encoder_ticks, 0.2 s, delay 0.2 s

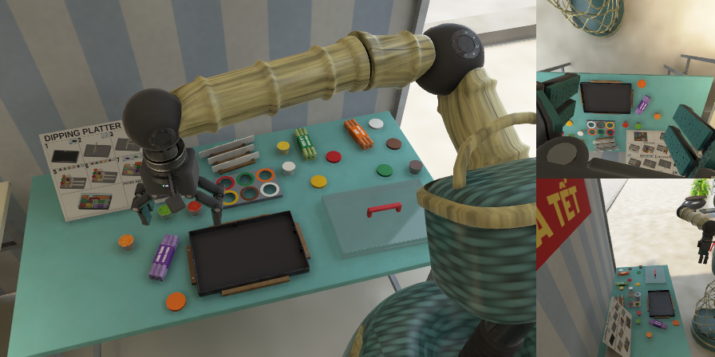R joints 123 -11 100 94 119 92 -64, 389 373 1386, 6 -1 -100, 14 99 0, 112. Torso joints 765. Base. Camera -140 259 2039, 67 -5 -74, -11 -99 -3
3446,1927,3186,3116,3407,3098,1315,112,765,0,0,2048

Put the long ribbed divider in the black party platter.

3564,1885,3111,3088,3440,3127,1647,112,765,0,0,2048
